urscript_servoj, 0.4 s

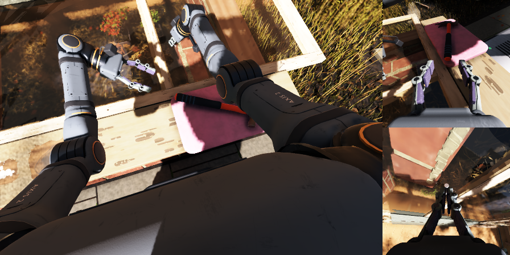R joints 55 -2 34 15 -55 -34, 776 -141 457, 54 24 -81, -49 87 -7, 2. L joints 39 -3 62 59 -112 80, 533 6 535, -31 -81 -50, -89 43 -14, 59. Torso joints 309. Camera 111 -18 1019, 38 -12 -92, -30 -95 0
servoj([0.9538, -0.0358, 0.5866, 0.2543, -0.9616, -0.5941]) # right
rq_move(250) # right
servoj([0.6828, -0.0555, 1.0768, 1.0371, -1.9599, 1.4005]) # left
rq_move(113) # left
set_torso([0.309])

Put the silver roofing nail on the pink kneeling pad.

servoj([0.9178, -0.0376, 0.7070, 0.2401, -1.0438, -0.5698]) # right
rq_move(255) # right
